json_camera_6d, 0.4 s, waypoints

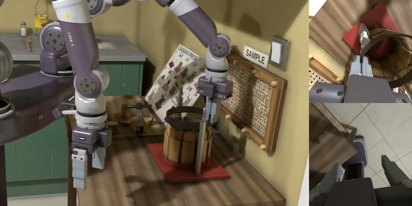R -152 163 971, -7 94 33, -26 30 -92, 94. L 174 45 1268, -6 94 33, -82 -23 53, 6. Base. Camera 624, 7 -94 -33
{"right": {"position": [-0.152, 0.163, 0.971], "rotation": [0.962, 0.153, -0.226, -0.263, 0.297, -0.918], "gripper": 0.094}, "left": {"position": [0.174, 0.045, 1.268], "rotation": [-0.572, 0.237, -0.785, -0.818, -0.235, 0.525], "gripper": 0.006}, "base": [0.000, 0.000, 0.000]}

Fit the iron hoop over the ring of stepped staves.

{"right": {"position": [-0.152, 0.163, 0.971], "rotation": [0.962, 0.153, -0.226, -0.263, 0.296, -0.918], "gripper": 0.094}, "left": {"position": [0.174, 0.050, 1.271], "rotation": [-0.566, 0.273, -0.778, -0.823, -0.139, 0.550], "gripper": 0.000}, "base": [0.000, 0.000, -0.001]}
